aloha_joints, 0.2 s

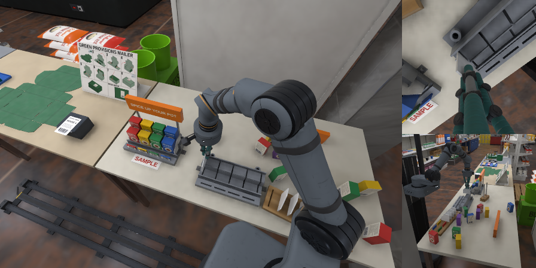R joints -2 -70 39 93 -15 56 44, 344 390 145, 0 0 -100, 23 -97 0, 9. Torso joints 792. Base. Camera 2 207 817, 50 31 -81, 52 -85 0
[-0.030, -1.222, 0.680, 1.626, -0.258, 0.970, 0.767, 0.07, 0.792, 0.000, 0.000, 0.000]

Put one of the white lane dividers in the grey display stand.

[-0.028, -1.223, 0.693, 1.626, -0.253, 0.955, 0.770, 0.05, 0.792, 0.000, 0.000, 0.000]
